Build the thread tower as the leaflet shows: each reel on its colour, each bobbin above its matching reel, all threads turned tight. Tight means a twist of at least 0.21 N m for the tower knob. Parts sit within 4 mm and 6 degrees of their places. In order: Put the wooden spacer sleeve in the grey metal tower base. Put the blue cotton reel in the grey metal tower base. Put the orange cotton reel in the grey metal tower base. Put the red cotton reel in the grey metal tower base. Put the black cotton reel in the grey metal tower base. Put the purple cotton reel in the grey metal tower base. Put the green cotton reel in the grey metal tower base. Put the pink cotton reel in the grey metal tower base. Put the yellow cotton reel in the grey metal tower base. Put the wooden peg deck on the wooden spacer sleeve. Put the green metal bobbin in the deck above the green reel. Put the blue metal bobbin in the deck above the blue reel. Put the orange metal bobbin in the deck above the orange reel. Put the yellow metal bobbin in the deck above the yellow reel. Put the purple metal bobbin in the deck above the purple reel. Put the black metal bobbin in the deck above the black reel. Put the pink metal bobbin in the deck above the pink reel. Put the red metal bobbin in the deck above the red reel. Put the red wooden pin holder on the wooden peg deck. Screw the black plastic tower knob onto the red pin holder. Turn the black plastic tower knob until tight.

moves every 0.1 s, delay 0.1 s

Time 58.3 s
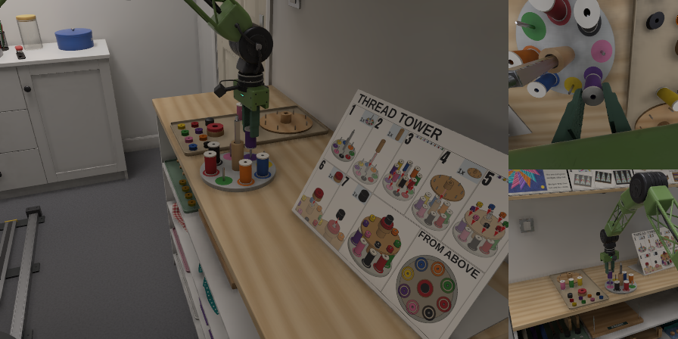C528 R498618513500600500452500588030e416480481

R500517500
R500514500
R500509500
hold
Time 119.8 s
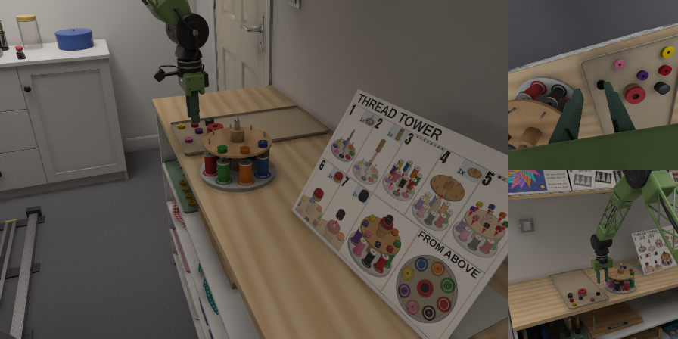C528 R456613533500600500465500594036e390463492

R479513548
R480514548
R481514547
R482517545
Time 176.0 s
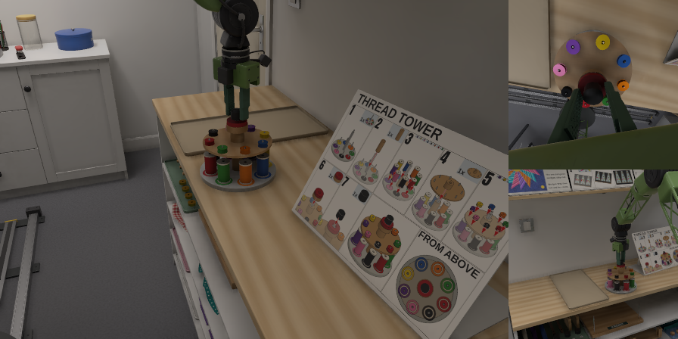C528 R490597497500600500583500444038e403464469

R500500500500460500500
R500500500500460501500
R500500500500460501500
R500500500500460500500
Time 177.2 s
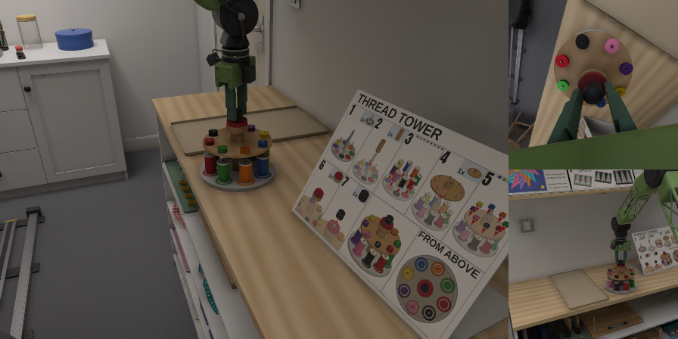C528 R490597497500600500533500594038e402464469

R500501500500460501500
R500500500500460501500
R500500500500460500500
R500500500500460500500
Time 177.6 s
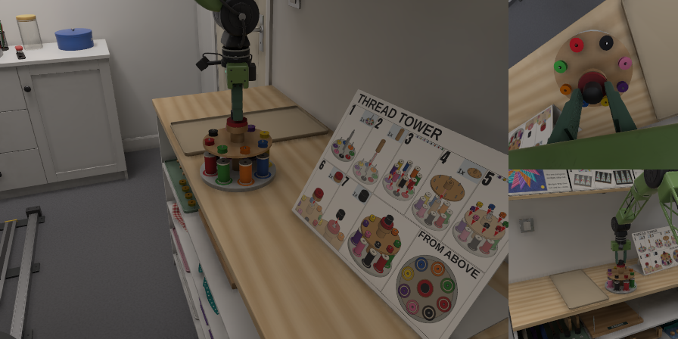C528 R490597497500600500473500596038e403464469

R500500500500460500500
R500500500500460500500
R500499500500461500500
R500500500500461500500
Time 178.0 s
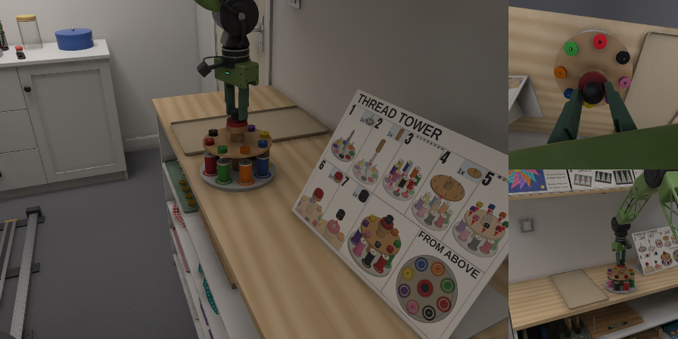C528 R490597497500600500423500564038e403464469

R500501500500460500500
R500500500500460500500
R500500500500460500500
R500500500500460500500
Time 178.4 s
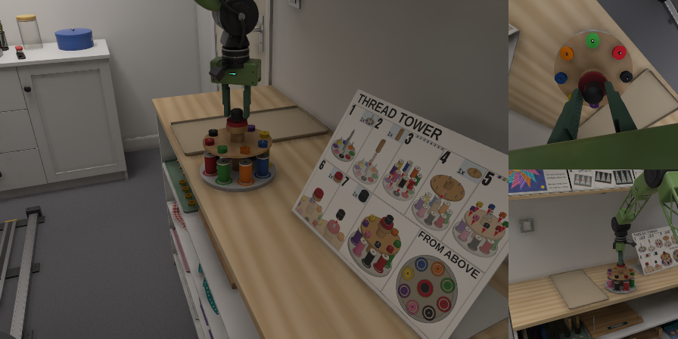C528 R490597497500600500400500509038e403464469

R500500500500460500500
R500500500500460500500
R500500500500460500500
R500500500500460500500
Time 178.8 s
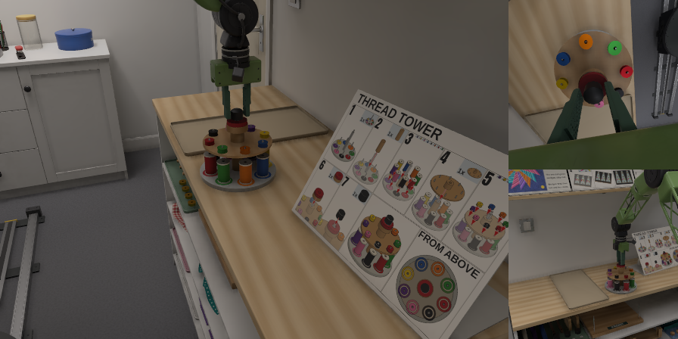C528 R490597497500600500413500450038e402464468

R500500500500460500500
R500500500500460500500
R500500500500465500500
R500500500500481500500
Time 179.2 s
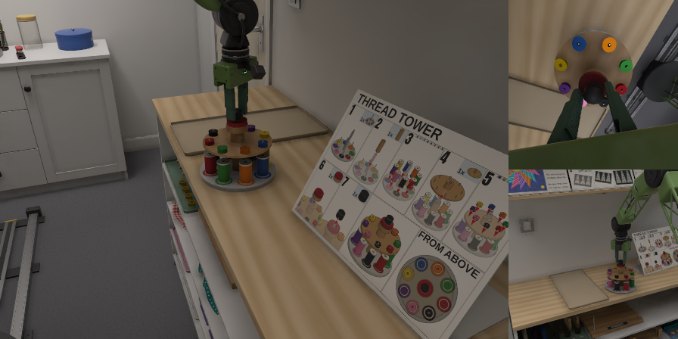C528 R490597497500600500455500411038e403464468

hold
hold
R500500500500500500462
hold
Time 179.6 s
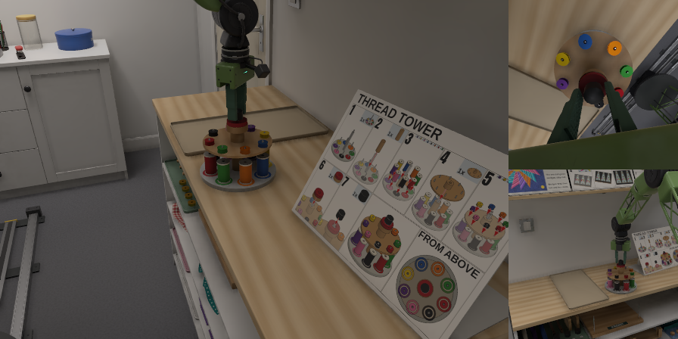C528 R490597497500600500459500409037e403464468

hold
hold
hold
hold
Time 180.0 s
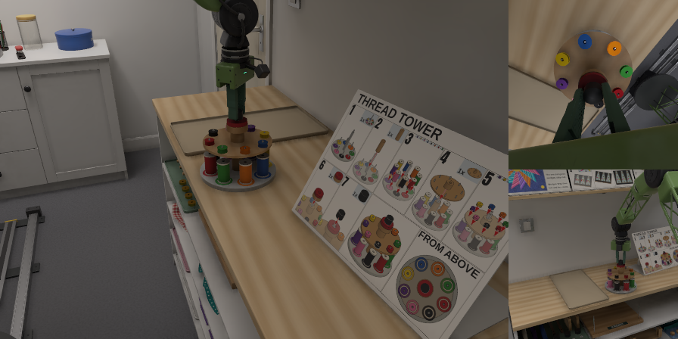C528 R490597497500600500459500409029e403464468

hold
R500499500500512500500
R500499500500529500500
R500499500500538500500
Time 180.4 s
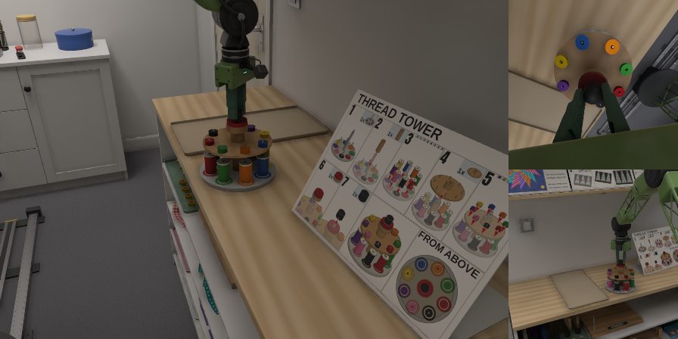C528 R490597497500600500441500419029e402464468

R500499500500539500500
R500500500500540500500
R500500500500540500500
R500500500500540500500
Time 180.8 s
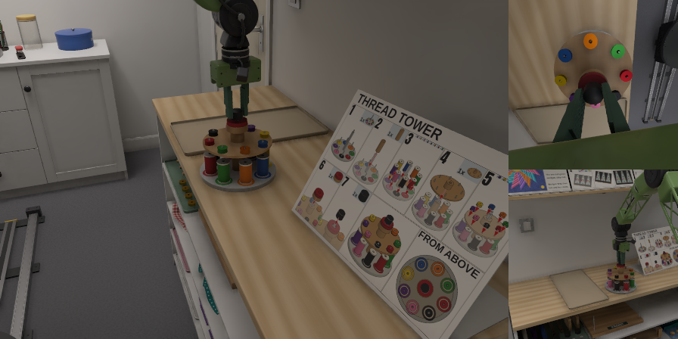C528 R490597497500600500406500467029e403464468

R500500500500540500500
R500500500500540500500
R500500500500540500500
R500500500500540500500
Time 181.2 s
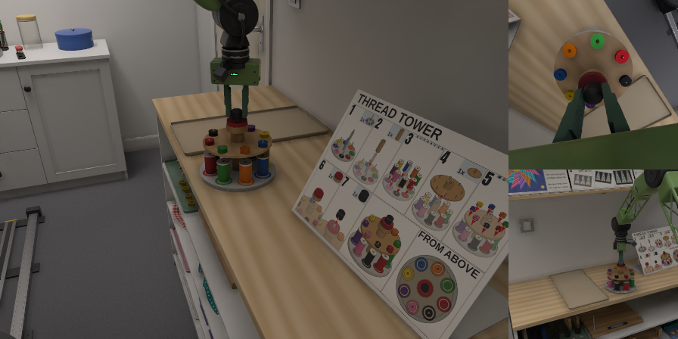C528 R490598497500600500404500527029e403464468

R500500500500540500500
R500500500500540500500
R500500500500540500500
R500500500500540500500
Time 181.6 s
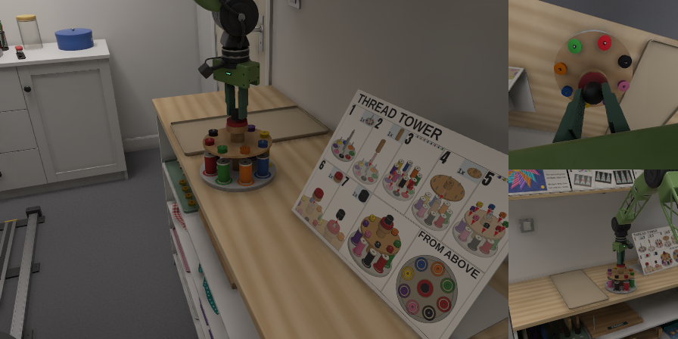C528 R490598497500600500436500577029e403464468

R500500500500540500500
R500500500500540500500
R500500500500540500500
R500500500500540500500
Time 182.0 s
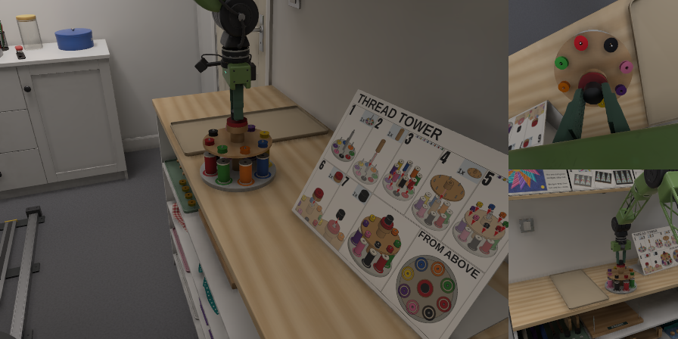C528 R490598497500600500491500600029e403464468

R500500500500540500500
R500500500500540500500
R500500500500540500500
R500500500500540500500
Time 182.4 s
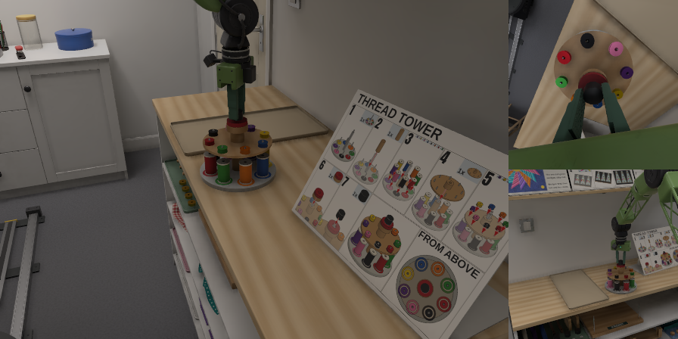C528 R490598497500600500550500587029e403464468

R500500500500540500500
R500500500500540500500
R500500500500540500500
R500500500500540500500
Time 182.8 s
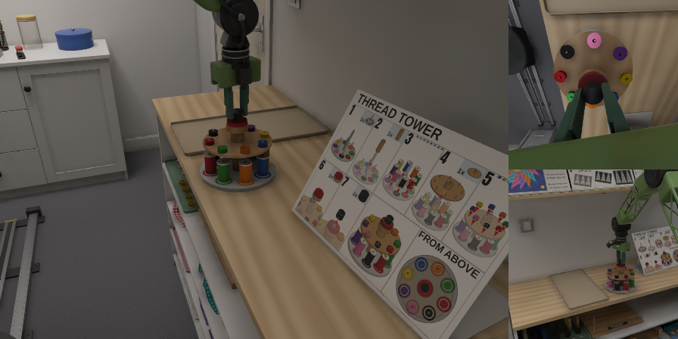C528 R490598497500600500590500543029e403464468

R500500500500540500500
R500500500500540500500
R500500500500540500500
R500500500500540500500
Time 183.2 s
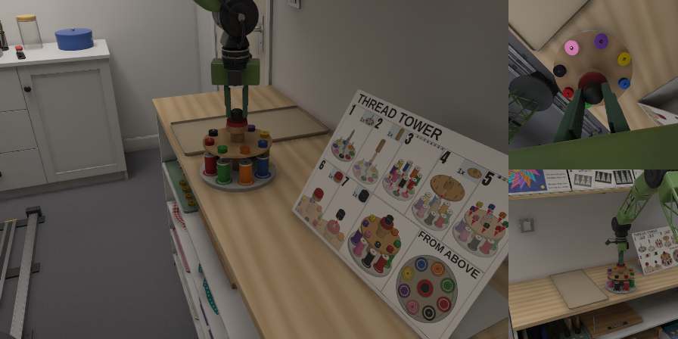C528 R490598497500600500599500483029e403464468

R500500500500540500500
R500500500500540500500
R500500500500540500500
R500500500500540500500
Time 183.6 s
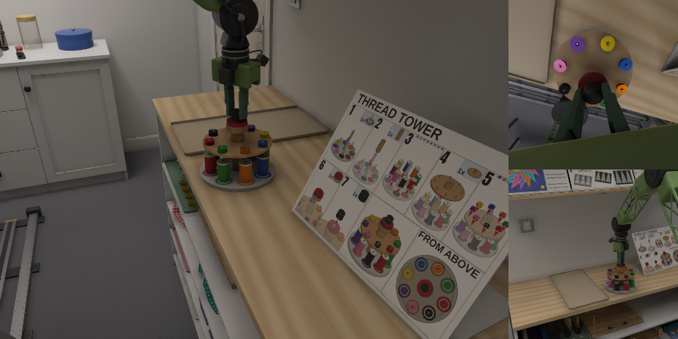C528 R490598497500600500571500430029e403464468

R500500500500529500500
R500500500500513500500
hold
hold
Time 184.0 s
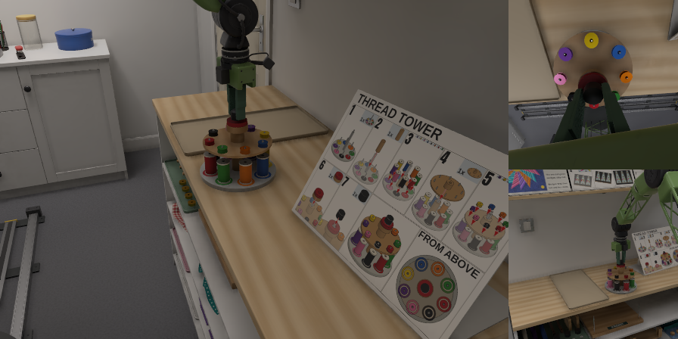C528 R490598497500600500550500414029e403464468

R500500500500500500510
R500500500500500500509
hold
hold
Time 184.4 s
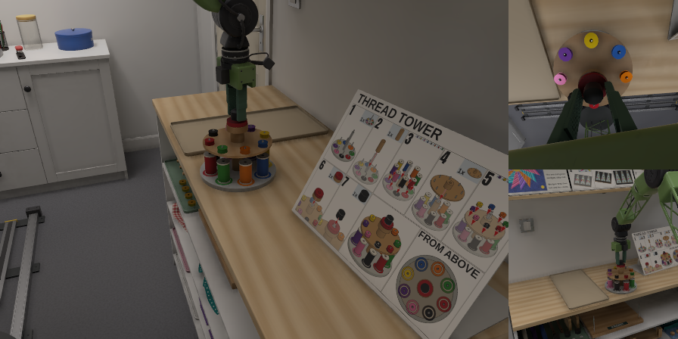C528 R490598497500600500550500414038e403464468

R500500500500496500500
R500500500500481500500
R500500500500467500500
R500500500500461500500
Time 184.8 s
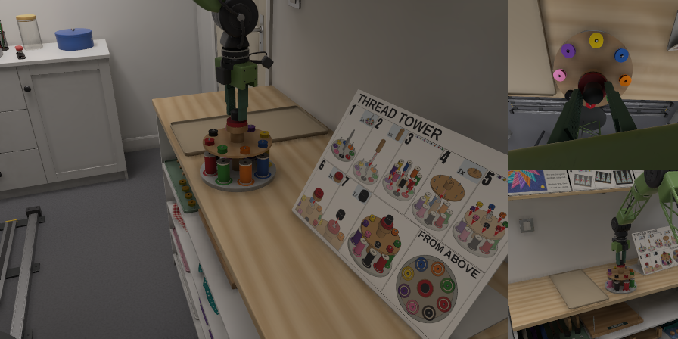C528 R490598497500600500571500430038e403464468

R500500500500460500500
R500500500500460500500
R500500500500460500500
R500500500500460500500
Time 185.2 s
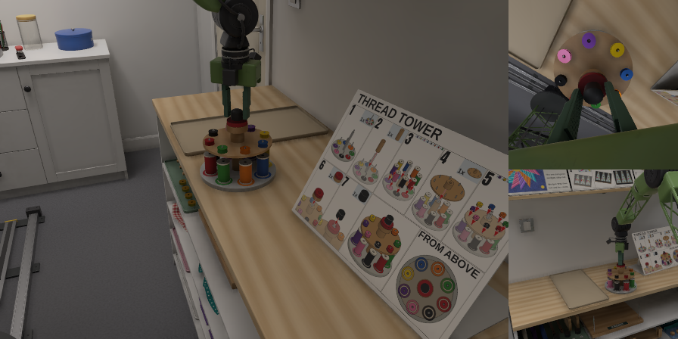C528 R490598497500600500599500483038e403464468

R500500500500460500500
R500500500500460500500
R500500500500461500500
R500500500500461500500
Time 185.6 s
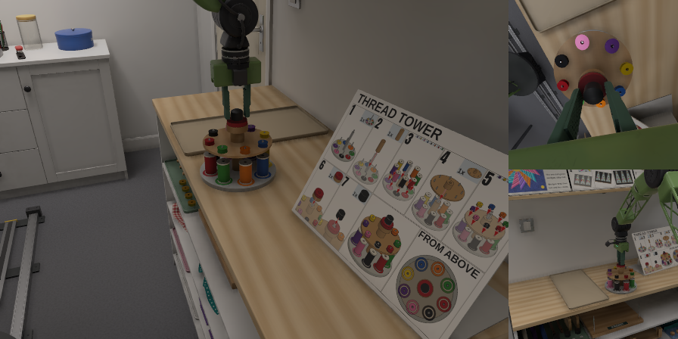C528 R490598497500600500591500542038e403464468

R500500500500460500500
R500500500500460500500
R500500500500460500500
R500500500500460500500
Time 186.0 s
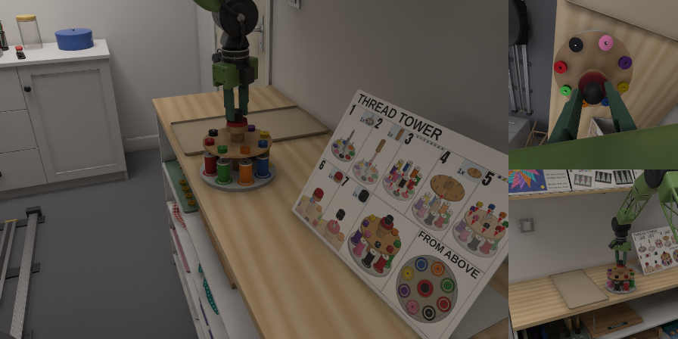C528 R490598497500600500550500586038e403464468

R500500500500460500500
R500500500500460500500
R500500500500460500500
R500500500500460500500
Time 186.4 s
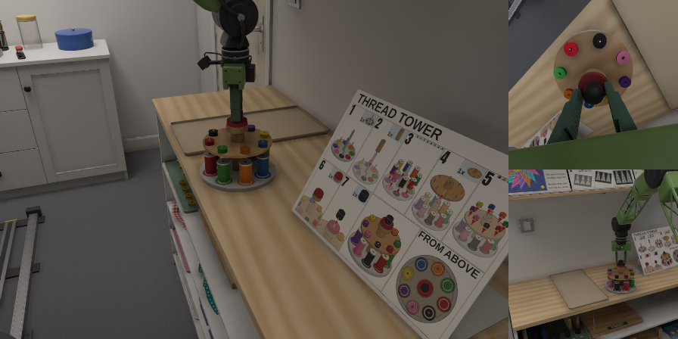C528 R490598497500600500492500600038e403464468

R500500500500460500500
R500500500500460500500
R500500500500461500500
R500500500500461500500
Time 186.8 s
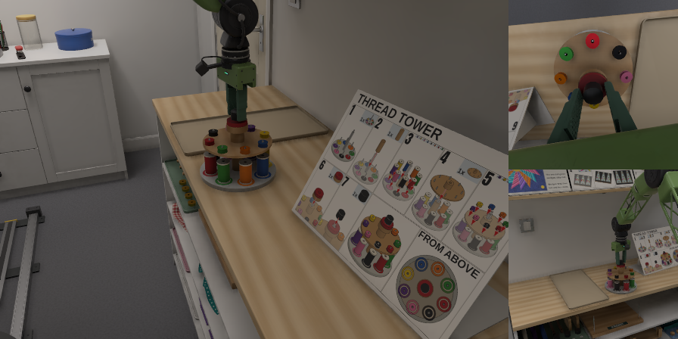C528 R490598497500600500437500577038e403464468

R500500500500460500500
R500500500500460500500
R500500500500460500500
R500500500500460500500
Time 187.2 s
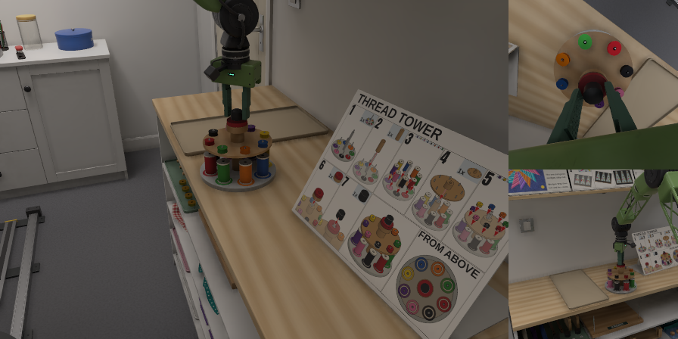C528 R490598497500600500404500527038e403464468

R500500500500460500500
R500500500500460500500
R500500500500460500500
R500500500500460500500
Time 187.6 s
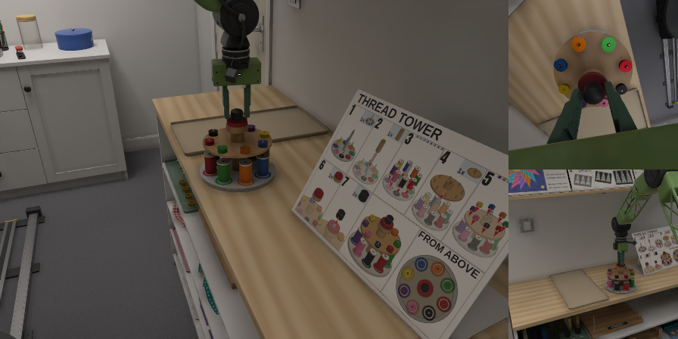C528 R490598497500600500406500467038e403464468

R500500500500460500500
R500500500500460500500
R500500500500460500500
R500500500500463500500
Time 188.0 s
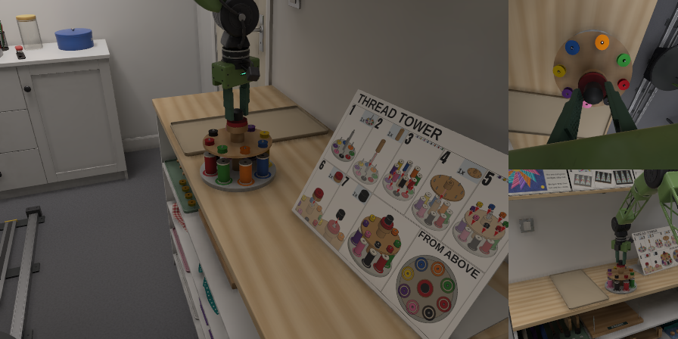C528 R490598497500600500441500419038e403464468

R500500500500477500500
hold
hold
hold
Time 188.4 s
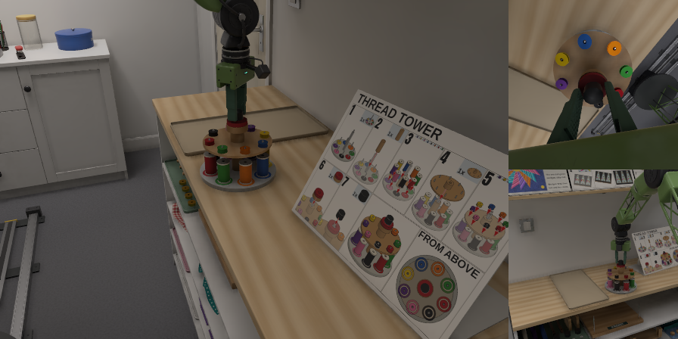C528 R490598497500600500459500409038e403464469

R500500500500500500462
hold
hold
hold
hold
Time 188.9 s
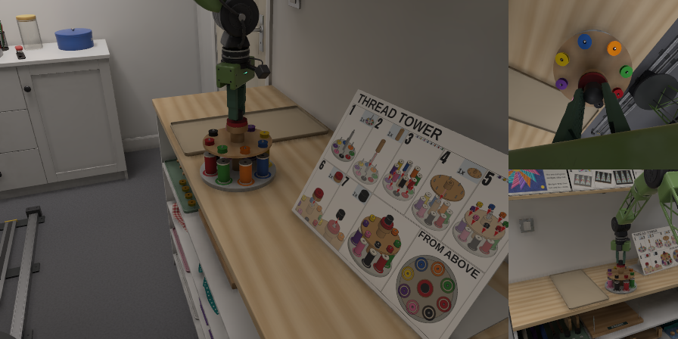C528 R490598497500600500459500409029e403464469

hold
R500499500500509500500
R500500500500526500500
R500500500500537500500
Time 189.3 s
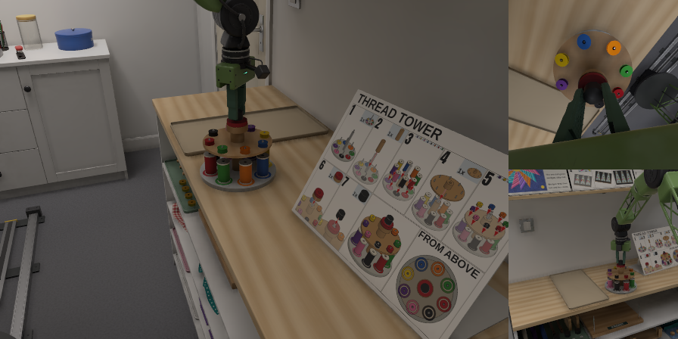C528 R490598497500600500449500414029e403464468

R500500500500540500500
R500500500500540500500
R500500500500540500500
R500500500500540500500
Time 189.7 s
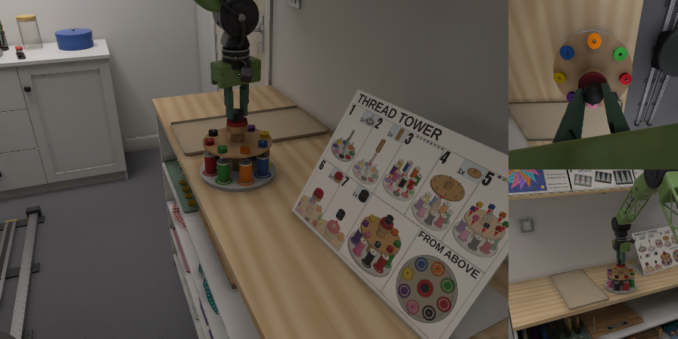C528 R490598497500600500409500458029e403464468

R500500500500540500500
R500500500500540500500
R500500500500540500500
R500500500499540500500
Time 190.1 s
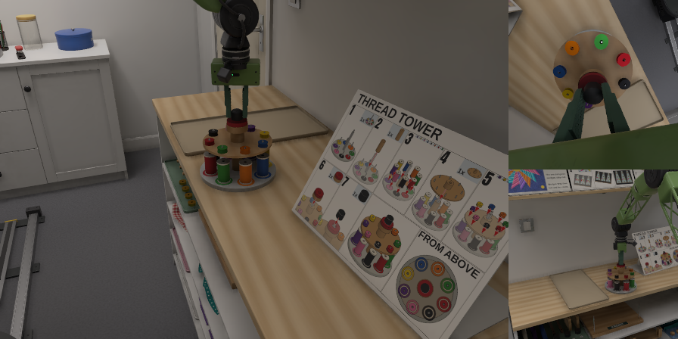C528 R490598497500600500401500517029e403464468

R500500500499540500500
R500500500500540500500
R500500500500540500500
R500500500500540500500
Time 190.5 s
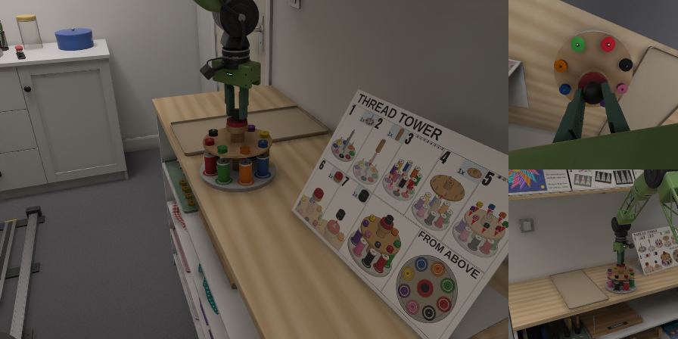C528 R490598497500600500429500570029e403464468

R500500500500540500500
R500500500500540500500
R500500500500540500500
R500500500500540500500
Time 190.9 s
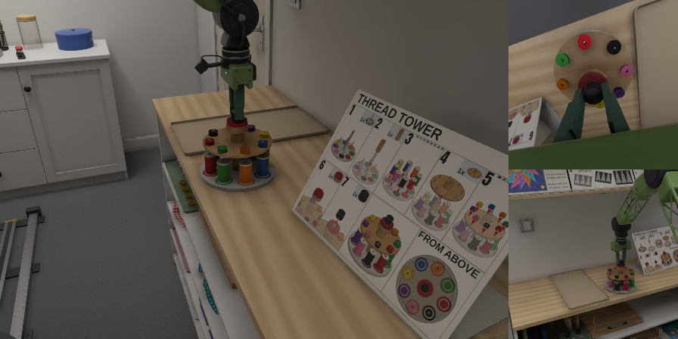C528 R490598497500600500482500598029e403464468

R500500500499540500500
R500500500499541500500
R500500500500541500500
R500500500500540500500
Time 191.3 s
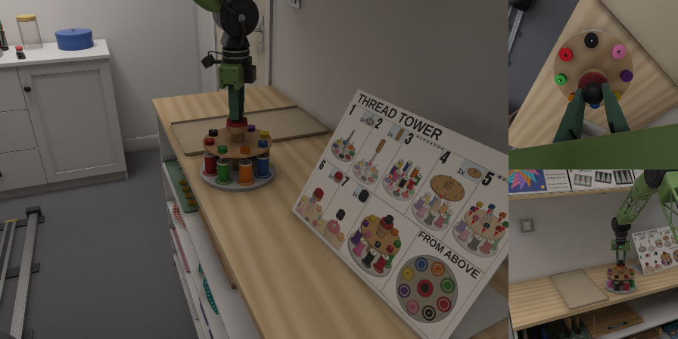C528 R490598497500600500542500591029e403464468

R500500500499540500500
R500500500499540500500
R500500500500540500500
R500500500500540500500
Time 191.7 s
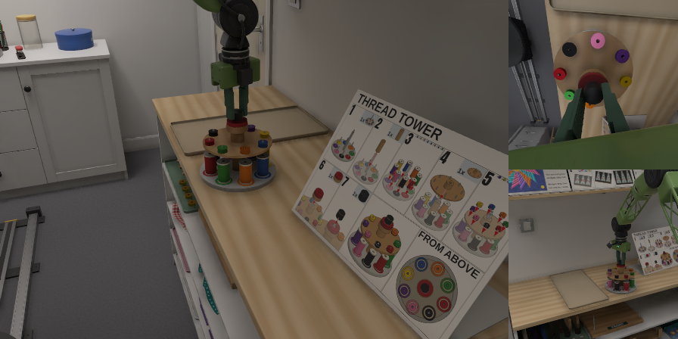C528 R490598497500600500586500551028e403464468

R500500500500540500500
R500500500500540500500
R500500500500540500500
R500500501500540500500
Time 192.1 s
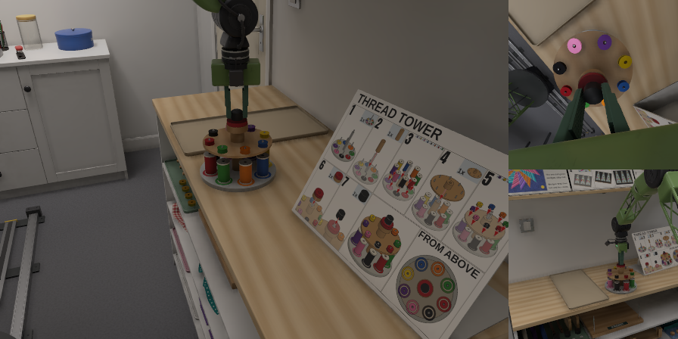C528 R490598497500600500600500492028e403464468

R500500501500540500500
R500500500500540500500
R500500500500540500500
R500500500500540500500
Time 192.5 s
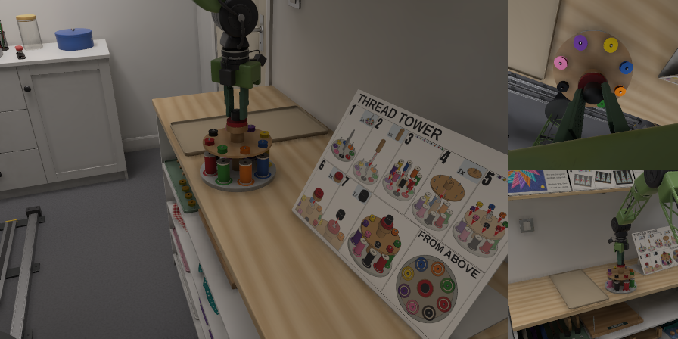C528 R490598497500600500577500437028e403464468

R500500501500531500500
R500500501500515500500
hold
hold
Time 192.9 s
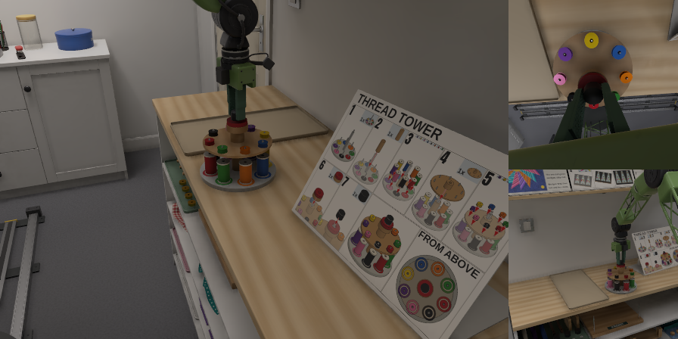C528 R490598497500600500550500413028e403464469

R500500500500500500510
hold
hold
hold
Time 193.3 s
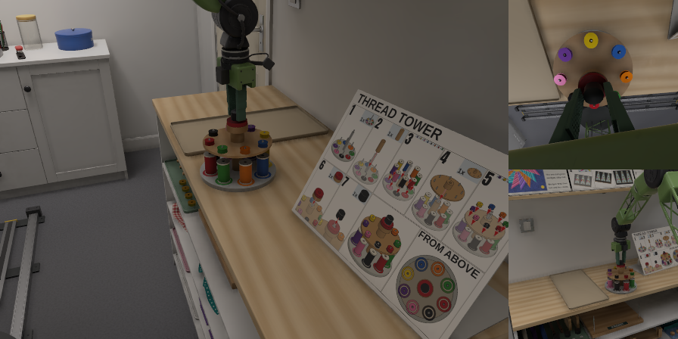C528 R490598497500600500550500413039e403464469

R500500500500497500500
R500500500500483500500
R500500500500468500500
R500500500500461500500
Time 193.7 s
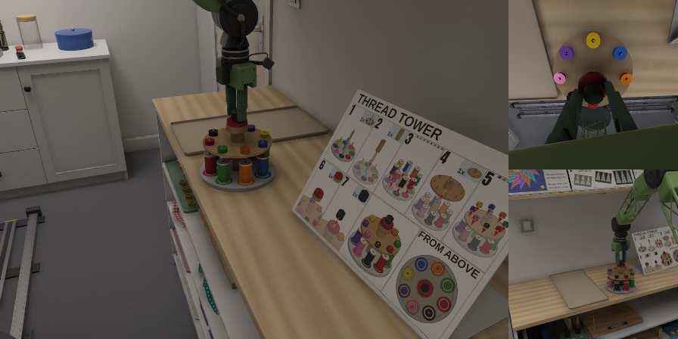C528 R490598497500600500564500423039e403464469

R500500500500460501500
R500500500500460501500
R500500500500460500500
R500500500500460500500
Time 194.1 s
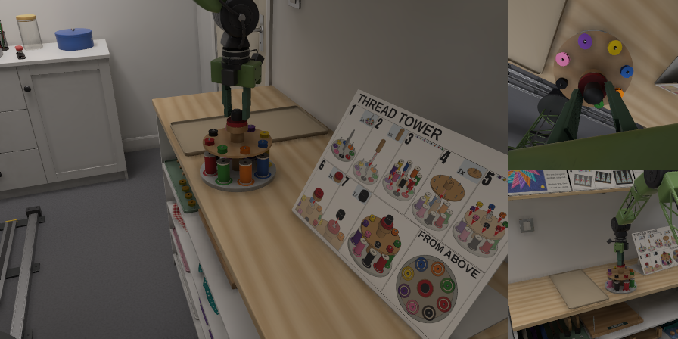C528 R490598497500600500596500474039e403464469

R500500500500460500500
R500500500500460500500
R500499500500460500500
R500500500500460500500
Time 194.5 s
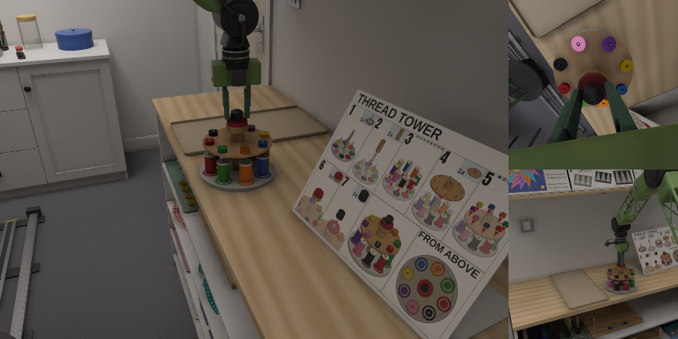C528 R490598497500600500594500534039e403464469

R500501500500460500500
R500500500500460500500
R500500500500460500500
R500500500500460501500
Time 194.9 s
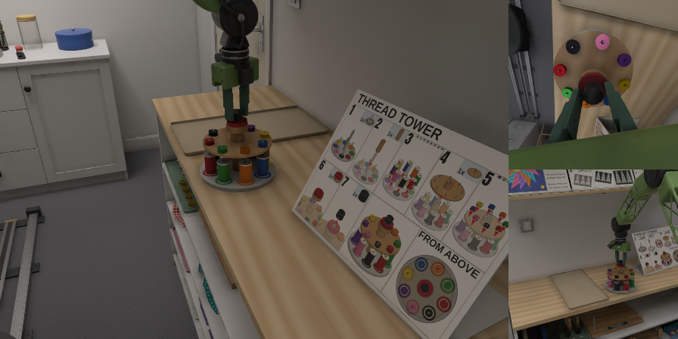C528 R490598497500600500558500582039e403464469

R500500500500460501500
R501500500500460500500
R500500500501460500500
R500500500500460500500
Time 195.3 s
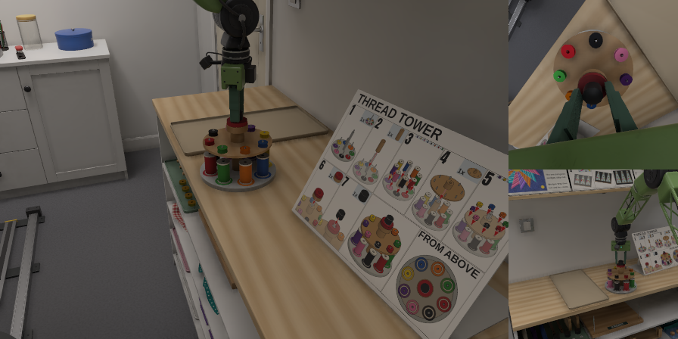C528 R490598497500600500501500600039e403464468

R500500500500460500500
R499500500500460500500
R500500500500460500500
R500500500500460500500
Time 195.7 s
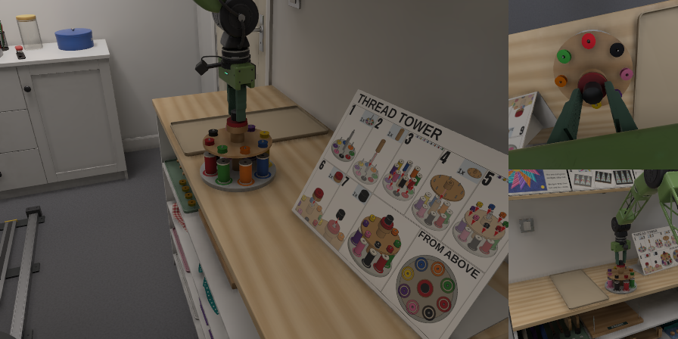C528 R490598497500600500443500582039e403464468

R500500500500460500500
R500499500500460500500
R500500500500460500500
R500500500500460500500
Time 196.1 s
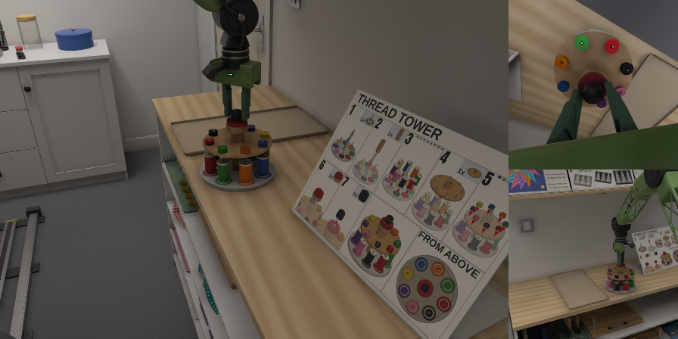C528 R490598497500600500406500535039e403464468

R500500500500460500500
R500500500500460500500
R500500500500460500500
R500500500500460500500
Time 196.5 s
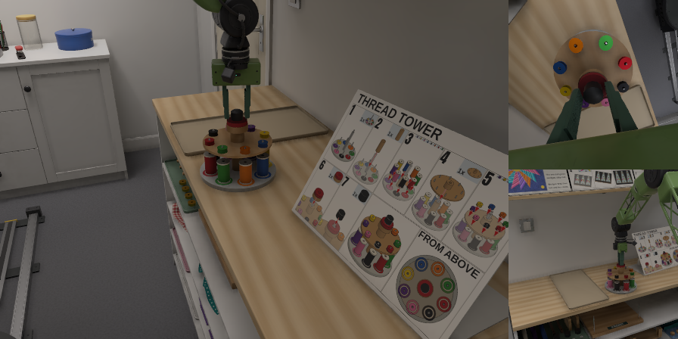C528 R490598497500600500403500475039e403464468

R500500500500460500500
R500500500500460500500
R500500500500460500500
R500500500500462500500
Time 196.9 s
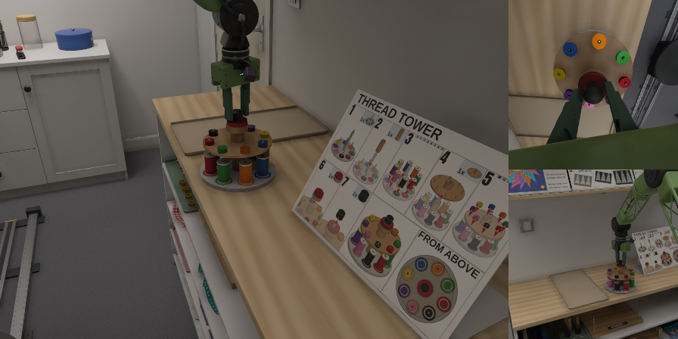C528 R490598497500600500435500424039e403464469

R500500500500477500500
R500500500500492500500
hold
hold
